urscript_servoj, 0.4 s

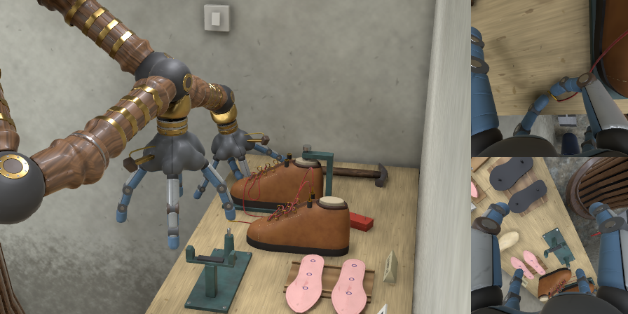R joints 73 61 -103 133 60 -101 -29, 467 -260 1074, 0 0 -100, 0 100 0, 195, tips 0 -110 179, 109 0 179, 0 109 179, -109 0 179. L joints -29 56 114 86 -42 -60 32, 630 465 804, 23 8 -97, 33 -94 0, 13, tips 0 16 163, 144 0 159, 0 -16 163, -146 0 158. Torso joints 546. Base. Camera 549 -1653 1790, 3 92 -39, 100 -3 -1
servoj([1.2719, 1.0704, -1.7964, 2.3296, 1.0545, -1.7587, -0.5048]) # right
rq_move(0) # right
set_thumb([0.000, -0.110, 0.179]) # right
set_index([0.109, 0.000, 0.179]) # right
set_middle([0.000, 0.109, 0.179]) # right
set_ring([-0.109, 0.000, 0.179]) # right
servoj([-0.5064, 0.9740, 1.9937, 1.5030, -0.7256, -1.0464, 0.5588]) # left
rq_move(238) # left
set_thumb([0.000, 0.016, 0.163]) # left
set_index([0.144, 0.000, 0.159]) # left
set_middle([0.000, -0.016, 0.163]) # left
set_ring([-0.146, 0.000, 0.158]) # left
set_torso([0.546])
set_base([0.000, 0.000, 0.0000])

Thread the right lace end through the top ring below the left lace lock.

servoj([1.2729, 1.0705, -1.7965, 2.3304, 1.0545, -1.7586, -0.5050]) # right
servoj([-0.5540, 0.9656, 2.0224, 1.5660, -0.6486, -1.0453, 0.5129]) # left
set_index([0.145, 0.000, 0.158]) # left
set_base([0.000, 0.000, -0.0003])
